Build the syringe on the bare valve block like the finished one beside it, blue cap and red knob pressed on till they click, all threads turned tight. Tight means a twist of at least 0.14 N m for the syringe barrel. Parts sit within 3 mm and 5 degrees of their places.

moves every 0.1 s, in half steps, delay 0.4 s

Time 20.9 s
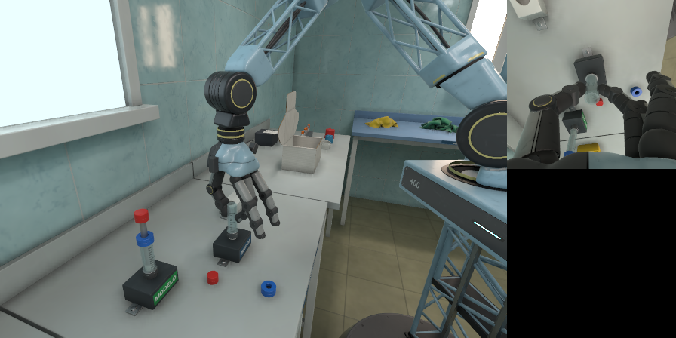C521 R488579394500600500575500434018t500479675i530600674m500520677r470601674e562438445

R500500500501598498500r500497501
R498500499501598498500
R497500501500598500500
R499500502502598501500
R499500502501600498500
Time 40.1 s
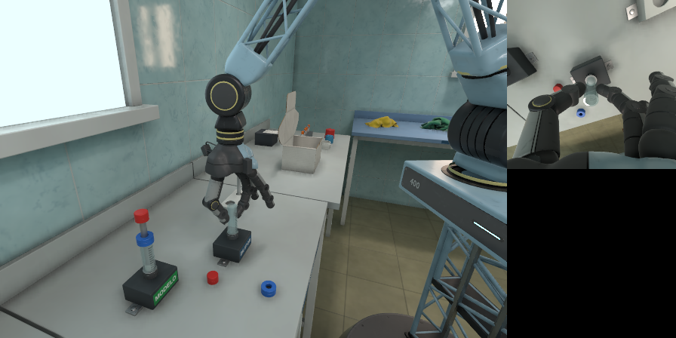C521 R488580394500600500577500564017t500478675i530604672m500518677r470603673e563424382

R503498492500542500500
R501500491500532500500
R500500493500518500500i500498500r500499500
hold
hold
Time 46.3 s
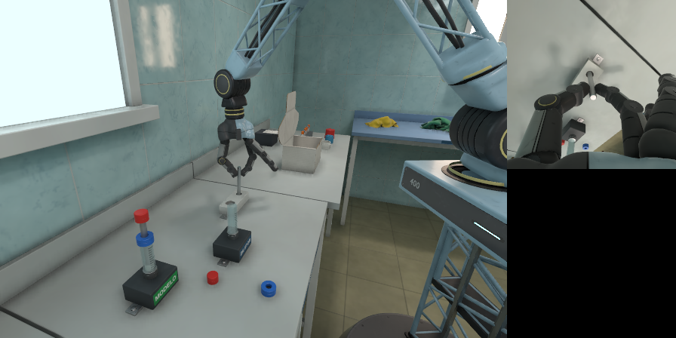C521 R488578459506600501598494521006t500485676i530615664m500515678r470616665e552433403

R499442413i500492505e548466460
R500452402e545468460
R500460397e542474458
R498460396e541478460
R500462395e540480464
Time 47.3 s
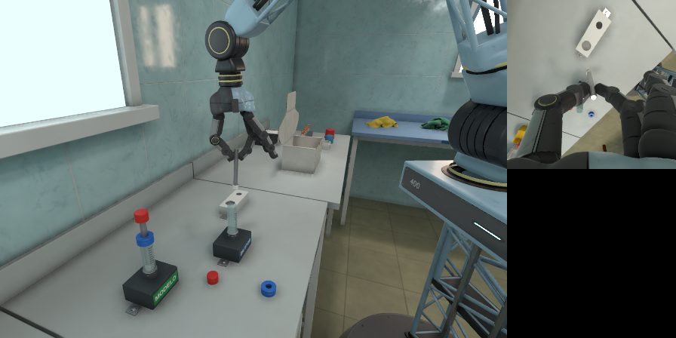C521 R488552425505600502598495521006t500485676i530598676m500515678r470600675e572418387

R499490440
R499502466
R499504487
R501502496
hold
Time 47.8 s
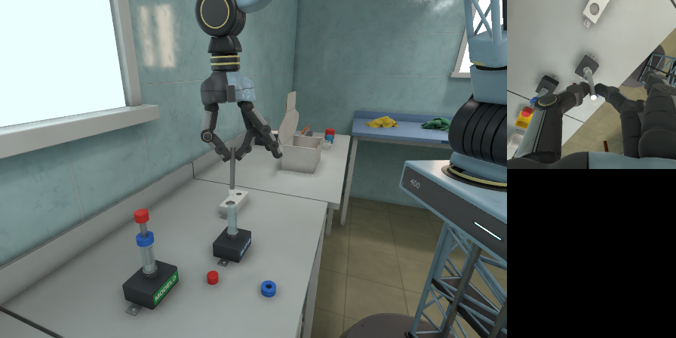C521 R488543398505600502598494521006t500485676i530598676m500515678r470600675e581415379

R500500500
hold
hold
R498508499501500496500
R497518501502500494500
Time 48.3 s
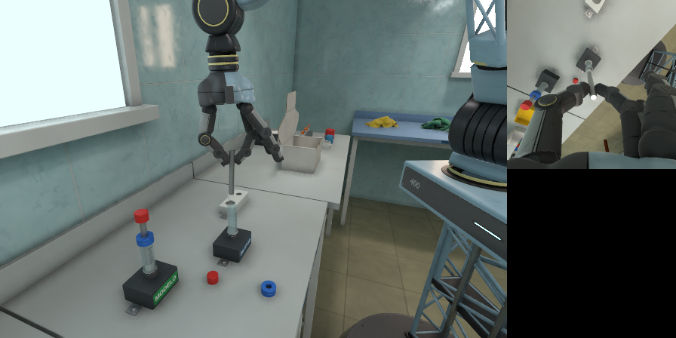C521 R488544394506600501598494521006t500485676i530598676m500515678r470600675e581415378

R497522501
R502520501
R502518501
R500522500
R500534500
R502546501
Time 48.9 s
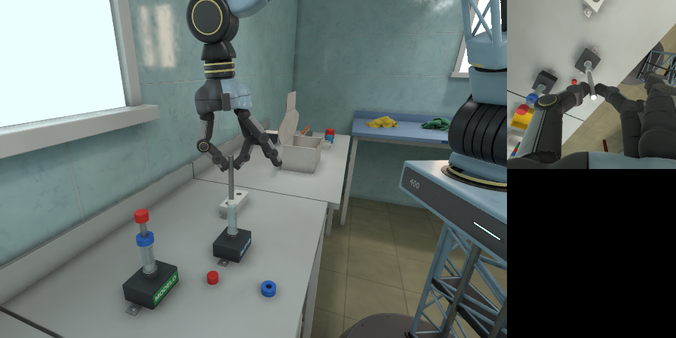C521 R487547393508600502597491521006t500485676i530598676m500515678r470600675e578416377

R500552500
R500552500
R500544500
R500532500
R501522498
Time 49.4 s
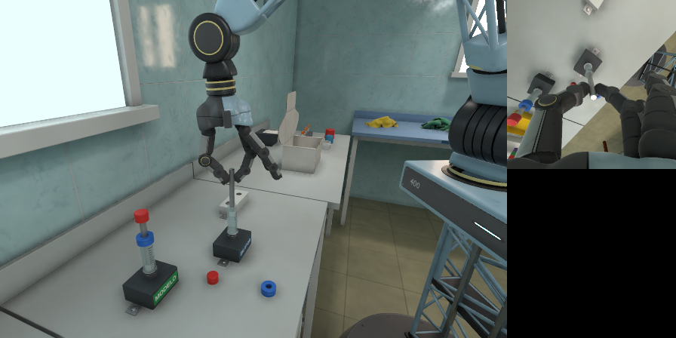C521 R488556394508600502597491521006t500485676i530598676m500515678r470600675e574419376

R500514500
R500506500
hold
hold
hold
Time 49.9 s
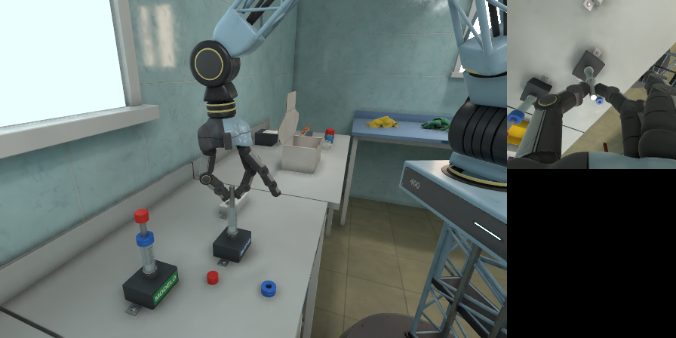C521 R488566393508600502597491521006t500485676i530598676m500515678r470600675e568422374

Rt500506498i500500499m500489496
R500502500500502500500t500502500i500500499m500496499
R500502500500504500500t500499500i500501500m500501500
Ri500501500
R502502501500502500500t500499500m500501500
R500498500500504500500t500499500
R500490500500502500500t500497500m500503500
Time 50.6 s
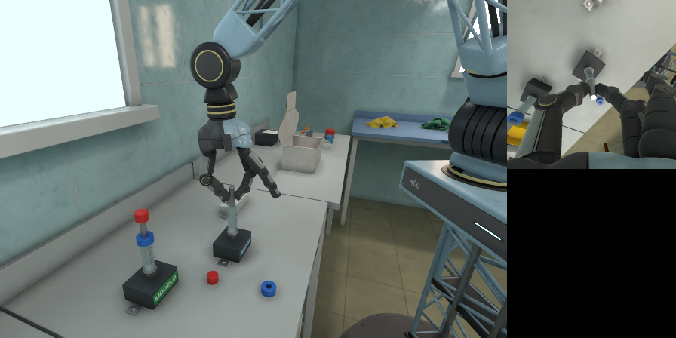C521 R487566393508600502598492520007t500485676i530598675m500516678r470600675e567422374

R500482500t500491499i500509495m500507499r500508495
R500466500t500489500i500515491m500509500r500514491
R500454500500498500500t500487500i500516490m500510500r500515491
R504456493500494500500t500488500i500513491m500511500r500514490
R511470483500488500500t500489500i500511491m500509500r500512490
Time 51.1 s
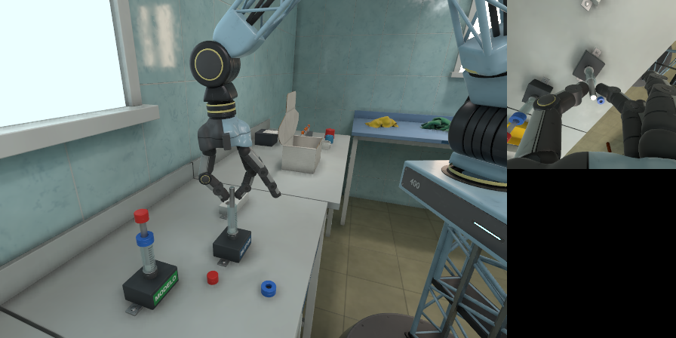C521 R488565393508600502598491518012t500483676i530598675m500518679r470600675e568422374

R522496466499482502500t500493500i500510492r500509492
R532522451499474502500r500506495
R538546441499464502500i500504496
R542560436498456503500
R545566434497452505500i500501499
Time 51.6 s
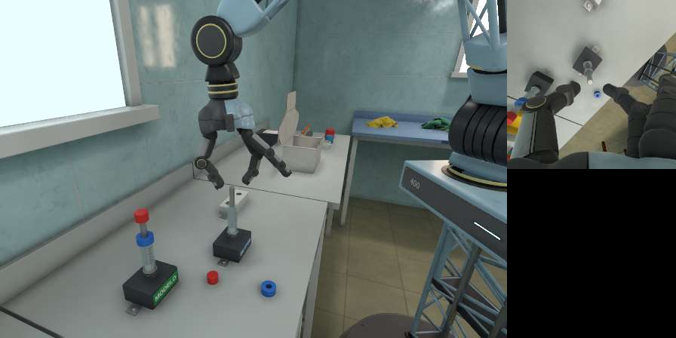C521 R489556391508600502597492524043t500466676i530618662m500532678r470620661e574418375

R545566434497450505500i500505496
R544566436497450505500i500505496e489506495
R540566438495454504500
R536562449496462502500
R529558459496472502500
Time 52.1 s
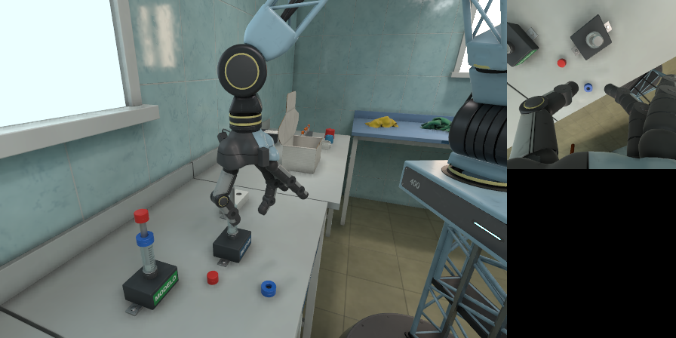C521 R500570375504600503581496558046t500464676i530621661m500534678r470624657e577418372

R517542473497482501500
R509526489497490501500
R502512497
R500506500500498500500
hold
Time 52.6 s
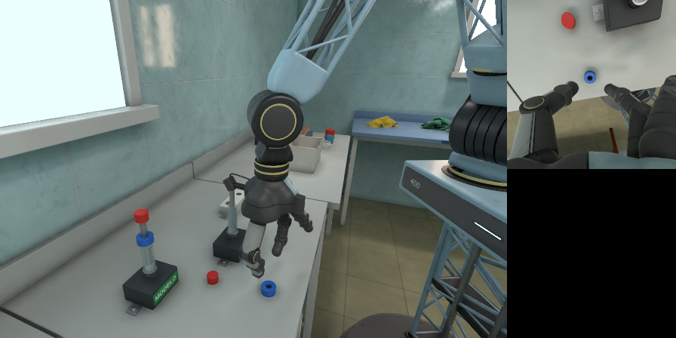C521 R509587360500600501556499583047t500464676i530624658m500534678r470624657e572421369

hold
hold
R499508502
R499518502
R499534502
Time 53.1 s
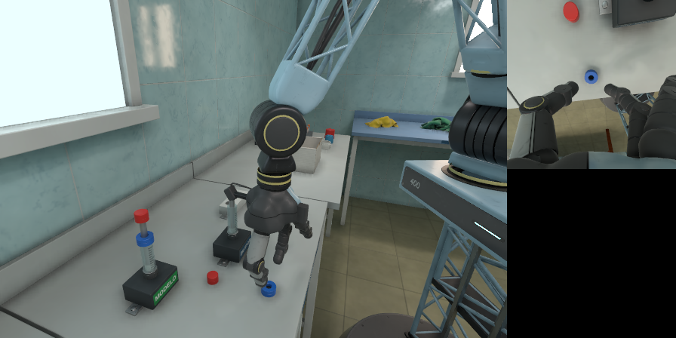C521 R509590360500600500552500585047t500464676i530623658m500534678r470624657e569422368

R499544502
R500542500
R500530500
R502520501
R500514500
R500508500
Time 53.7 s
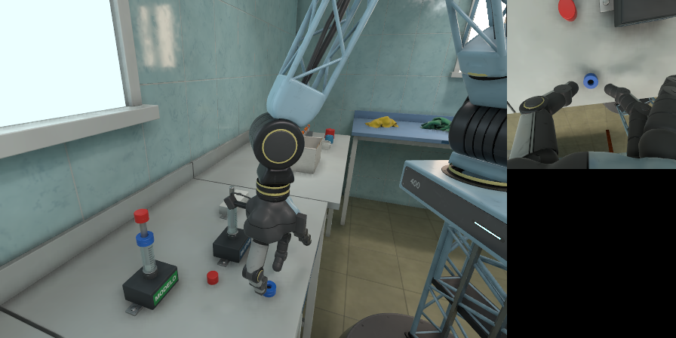C521 R509596360500600500553500585047t500464676i530623658m500534678r470624657e564426367

hold
hold
hold
hold
Rt500503500m500496500
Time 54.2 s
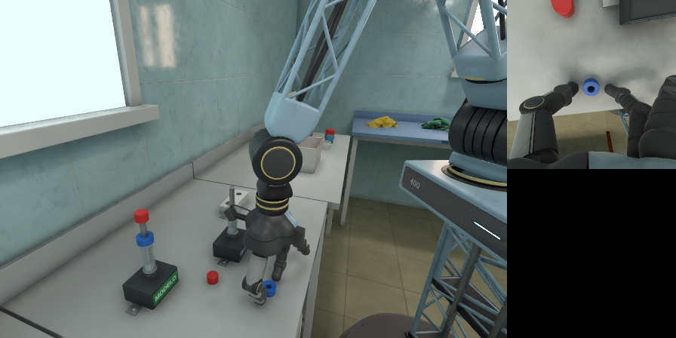C521 R509602360500600500553500585046t500464676i530623658m500534678r470624657e560429366

Rt500505500m500495500
hold
Rt500505500m500495500
Rt500505500m500495500
Rt500505500m500495500
Rt500505500m500495500
Rt500505500m500495500
